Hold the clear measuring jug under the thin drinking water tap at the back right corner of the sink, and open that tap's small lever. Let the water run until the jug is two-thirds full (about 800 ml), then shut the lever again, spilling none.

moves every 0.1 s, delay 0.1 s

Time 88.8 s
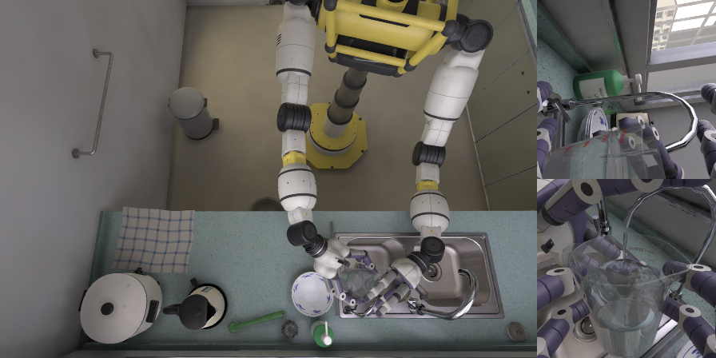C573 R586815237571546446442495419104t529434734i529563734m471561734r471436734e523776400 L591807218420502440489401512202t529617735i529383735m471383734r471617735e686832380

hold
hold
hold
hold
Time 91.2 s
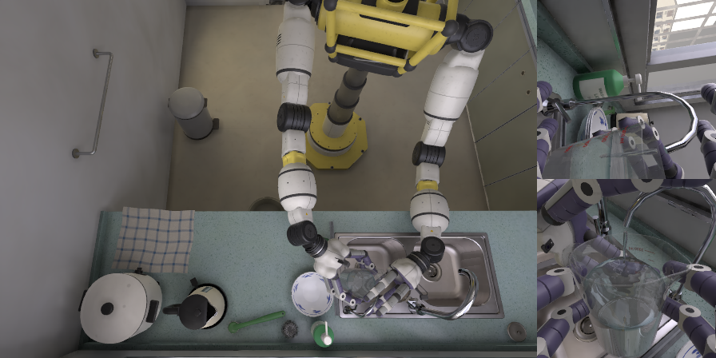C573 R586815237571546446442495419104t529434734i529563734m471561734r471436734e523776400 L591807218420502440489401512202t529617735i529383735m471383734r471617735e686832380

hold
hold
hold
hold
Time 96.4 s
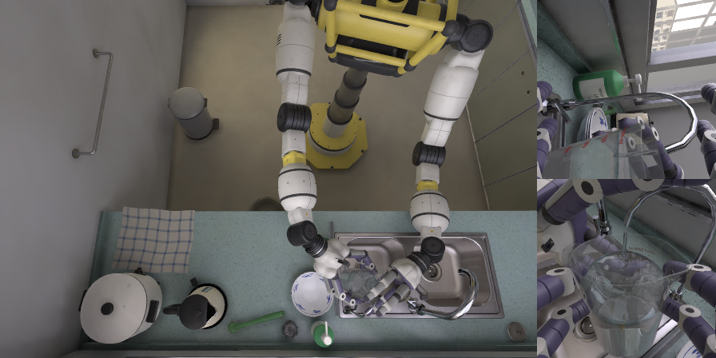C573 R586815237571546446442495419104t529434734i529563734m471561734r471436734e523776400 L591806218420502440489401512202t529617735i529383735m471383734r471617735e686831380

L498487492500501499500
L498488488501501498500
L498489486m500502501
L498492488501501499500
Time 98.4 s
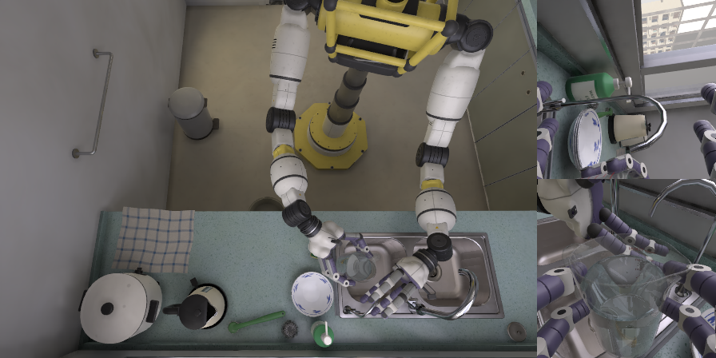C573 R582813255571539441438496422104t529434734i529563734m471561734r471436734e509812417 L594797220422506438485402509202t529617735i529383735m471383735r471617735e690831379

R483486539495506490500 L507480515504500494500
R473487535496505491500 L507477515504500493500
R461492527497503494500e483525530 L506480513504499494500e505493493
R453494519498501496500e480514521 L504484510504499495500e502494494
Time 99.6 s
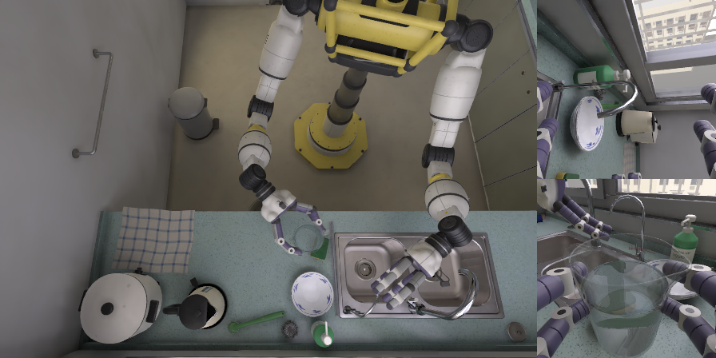C573 R532807281565523428426500433104t529434734i529563734m471561734r471436734e484838448 L598785230425522437472404499202t529617735i529383735m471383735r471617735e695829377

R448499507e478494508
R451499507e480493507
R458502506501501500500e483494506
R465504504
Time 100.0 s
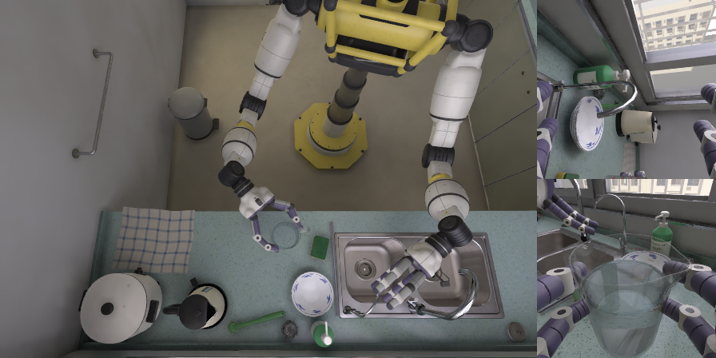C573 R510807284564523427425500434104t529434734i529563734m471561734r471436734e475835452 L598785230425522437472404499202t529617735i529383735m471383735r471617735e695829377

R475509503
R483514503500502501500
R491519502
R496520501500501500500 L500499501
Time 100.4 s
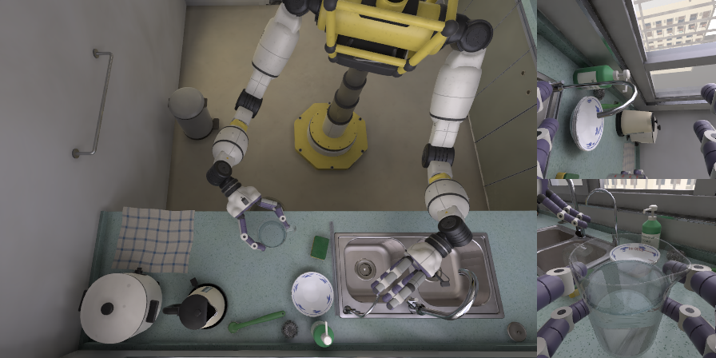C573 R498812285564523426424500435104t529434734i529563734m471561734r471436734e471835454 L598785230425522437472404499202t529617735i529383735m471383735r471617735e695829377

R498520500
R500518500e506507503
R500513501e506505502
R501507501
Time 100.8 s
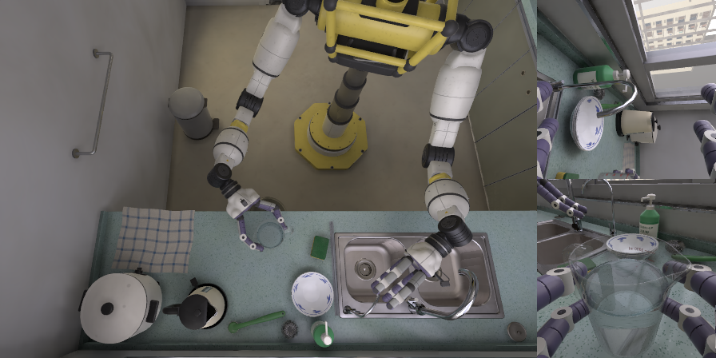C573 R497821285563523426424500435104t529434734i529563734m471561734r471436734e473837456 L598785230425522437472404499202t529617735i529383735m471383735r471617735e695829377

R500501500
hold
hold
hold
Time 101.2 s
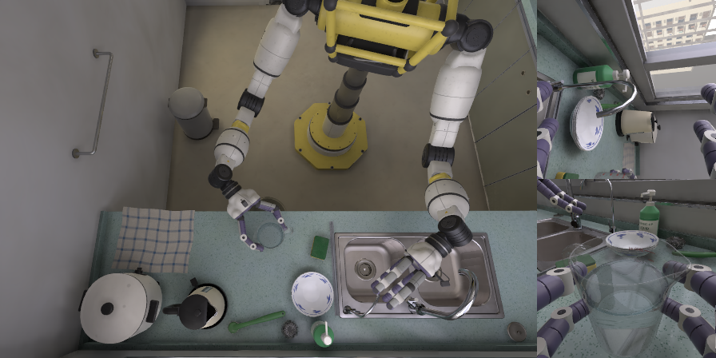C573 R497824285563523426424500435104t529434734i529563734m471561734r471436734e474838457 L598785230425522437472404499202t529617735i529383735m471383735r471617735e695829377

hold
hold
R500499501t500511499i500481498m500481497r500519498
Rt499500500i500499500m500499500r500500501
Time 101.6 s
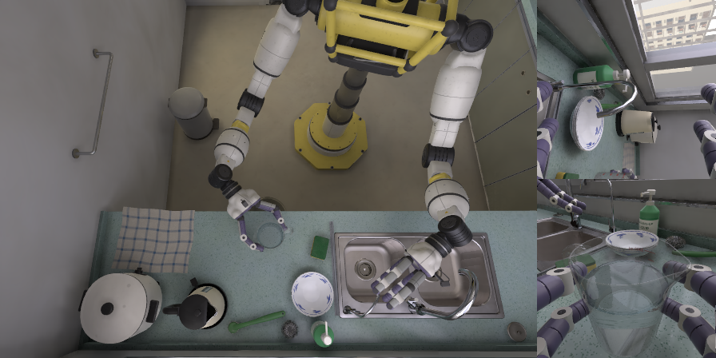C573 R497824285563523426424500435104t529434734i529563734m471561734r471436734e473838457 L598785230425522437472404499202t529617735i529383735m471383735r471617735e695829377

Rt500498500i500502500m500502500r500498500
Rt500496500i500504500m500504500r500496500
R500500500t501491500i500511500m500513500r500490500
Rt501484500i500518500m500520500r500485500
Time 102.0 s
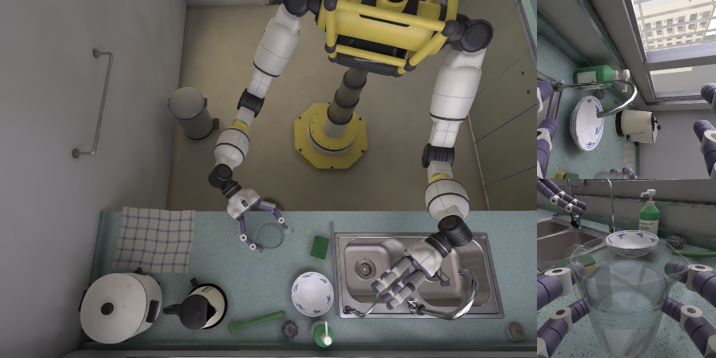C573 R497823285563523426424500435110t529430734i529566735m471564734r471433735e473838457 L598785230425522437472404499202t529617735i529383735m471383735r471617735e695829377

Rt500491500i500513500m500514500r500489500
Rt500498500i500505500m500505500r500495500
hold
hold
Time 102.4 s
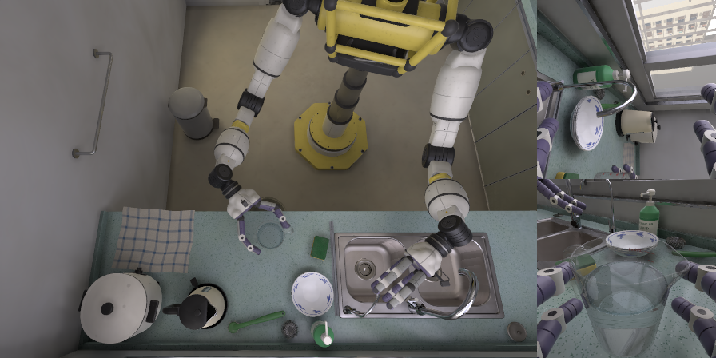C573 R497823285563523426424500435137t530418734i529581735m471581735r471420735e473838457 L598785230425522437472404499202t529617735i529383735m471383735r471617735e695829377

R499500502t500490500i500510500m500510500r500489500
R497498504t500482501i500522500m500522500r500478500
R493496508
R489494513t500488500
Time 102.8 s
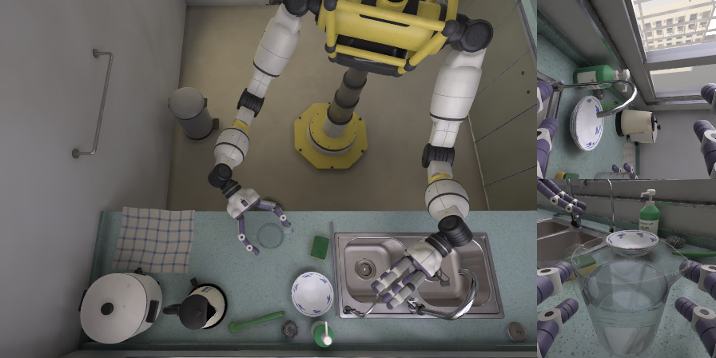C573 R496823286563523426424500435157t530409735i529592735m471591735r471408735e473838457 L598785230425522437472404499202t529617735i529383735m471383735r471617735e695829377

R484493519t500492499
R480490524
R477487527t500500499e486502517
R475487529t500502500e485501518
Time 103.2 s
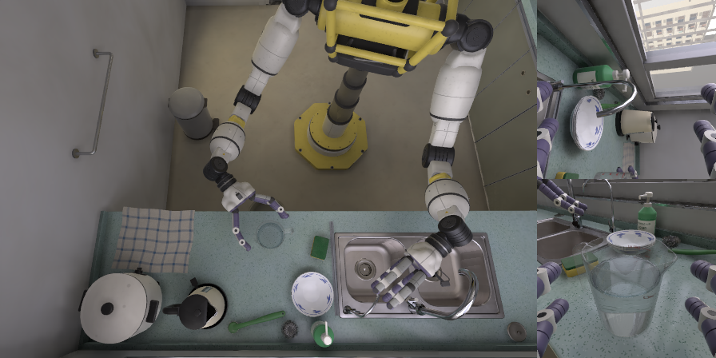C573 R490820293562523425423500436181t530395734i529602735m471602735r471398735e468839463 L598785230425522437472404499202t529617735i529383735m471383735r471617735e695829377

R476488528e485500517
R476487528
R479489526
R483490521
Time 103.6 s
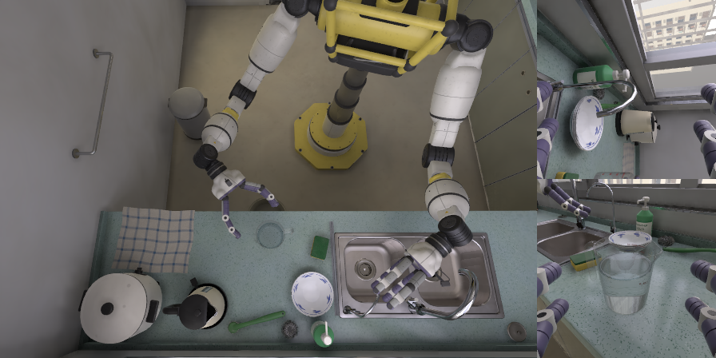C573 R480815306562523425423500436180t530397734i529602735m471602735r471398735e462840472 L598785230425522437472404499202t529617735i529383735m471383735r471617735e695829377

R487493515
R491496509
R496498505
hold
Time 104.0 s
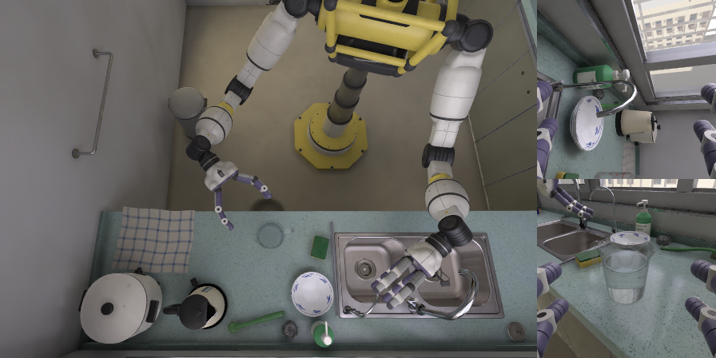C573 R474811313562523425423500436180t530397734i529603735m471602735r471398735e457839477 L598785230425522437472404499202t529617735i529383735m471383735r471617735e695829377

hold
hold
hold
hold
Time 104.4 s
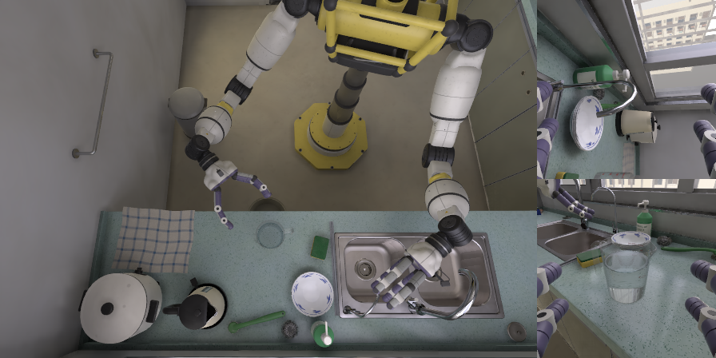C573 R473811313563523426424500435180t530397734i529603735m471602735r471398735e457839477 L598785230425522437472404499202t529617735i529383735m471383735r471617735e695829377

hold
hold
hold
hold
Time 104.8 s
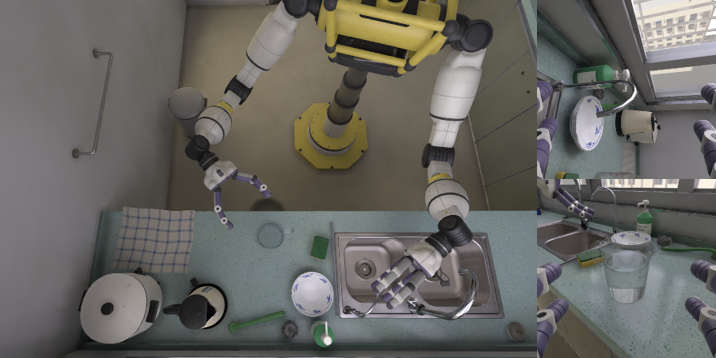C573 R473811313563523426424500435180t530397734i529603735m471602735r471398735e457839477 L598785230425522437472404499202t529617735i529383735m471383735r471617735e695829377

hold
hold
hold
hold
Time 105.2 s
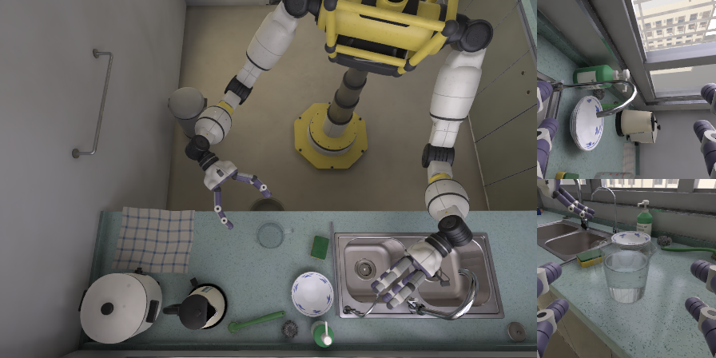C573 R473811313563523426424500435180t530397734i529603735m471602735r471398735e457839477 L598785230425522437472404499202t529617735i529383735m471383735r471617735e695829377

hold
hold
hold
hold
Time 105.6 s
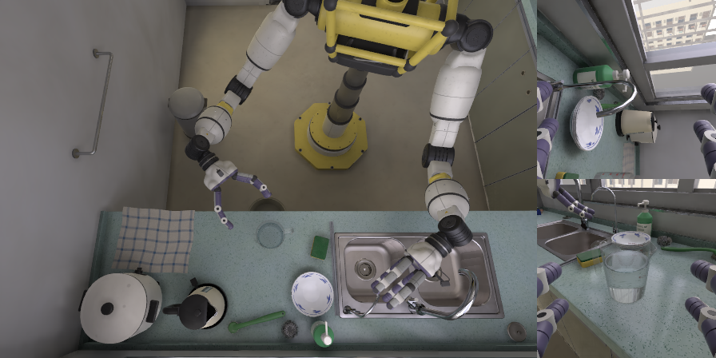C573 R473811313563523426424500435180t530397734i529603735m471602735r471398735e457839477 L598785230425522437472404499202t529617735i529383735m471383735r471617735e695829377

done
